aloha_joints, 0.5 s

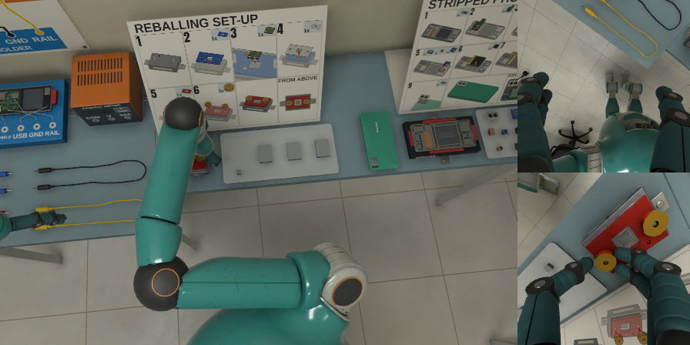R joints 166 -23 124 107 71 89 113, 501 -166 53, 1 0 -100, 93 37 1, 25, tips 0 -21 145, 12 21 147, -12 21 146. L joints 164 70 -87 85 -54 115 -34, 469 194 273, 0 0 -100, 0 -100 0, 126, tips 0 75 145, 12 -74 147, -12 -74 147. Torso joints 277. Base. Camera 162 -96 987, 23 -16 -96, -58 -81 0
[2.864, 1.225, -1.516, 1.483, -0.950, 2.011, -0.591, 1.00, 0.000, 0.075, 0.145, 0.012, -0.074, 0.147, -0.012, -0.074, 0.147, 2.902, -0.407, 2.167, 1.865, 1.239, 1.553, 1.971, 0.20, 0.000, -0.021, 0.145, 0.012, 0.021, 0.147, -0.012, 0.021, 0.146, 0.277, 0.000, 0.000, 0.000]

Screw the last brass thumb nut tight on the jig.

[2.863, 1.225, -1.516, 1.484, -0.950, 2.009, -0.591, 1.00, 0.000, 0.075, 0.145, 0.012, -0.074, 0.147, -0.012, -0.074, 0.147, 2.883, -0.407, 2.146, 1.859, 1.249, 1.564, 0.870, 0.23, 0.000, -0.023, 0.145, 0.012, 0.022, 0.147, -0.012, 0.021, 0.146, 0.278, 0.000, 0.000, 0.000]
